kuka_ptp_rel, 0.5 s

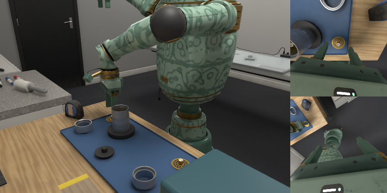R joints 137 48 -92 112 -103 135 -162, 353 -212 415, 0 0 -100, 0 -100 0, 110. L joints 97 26 -113 103 109 -81 100, 438 105 55, 0 1 -100, 0 -100 -1, 64. Torso joints 358. Base. Camera 670 907 426, -39 -84 -37, -91 42 0

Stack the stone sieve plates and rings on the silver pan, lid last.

R: PTP_REL {A1 0.02, A2 0.06, A3 0.02, A4 0.06, A5 0.01, A6 0.01, A7 0.01}
L: PTP_REL {A1 -3.39, A2 -0.63, A3 -0.79, A4 -1.88, A5 -3.78, A6 2.15, A7 -0.63}
L: GRIP(27.2)
